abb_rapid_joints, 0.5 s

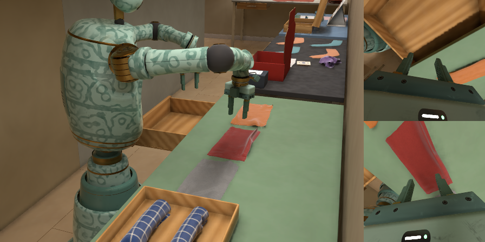R joints 110 37 -111 97 -108 91 -3, 507 -188 928, -4 -1 -100, 55 -83 -1, 55. L joints 96 47 -91 122 119 -105 26, 415 172 938, 1 -3 -100, 99 13 1, 56. Torso joints 290. Base. Camera -103 -1591 1512, 24 89 -38, 96 -26 0
T_ROB_R: MoveAbsJ [110.4,36.7,-111.4,97.3,-108.4,90.8,-2.8], vmax, fine, tool0;
T_ROB_R: g_MoveTo 55.0;
T_ROB_L: MoveAbsJ [96.5,46.7,-91.1,122.3,119.4,-104.8,26.3], vmax, fine, tool0;
T_ROB_L: g_MoveTo 55.9;
Set_torso [290.0];
Set_base [0.0,0.0,0.0];

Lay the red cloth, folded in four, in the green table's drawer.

T_ROB_R: MoveAbsJ [108.8,35.9,-110.1,90.0,-107.4,93.6,11.1], vmax, fine, tool0;
T_ROB_L: MoveAbsJ [98.3,31.8,-93.8,117.2,116.7,-99.9,48.0], vmax, fine, tool0;
Set_base [-0.1,0.0,0.0];
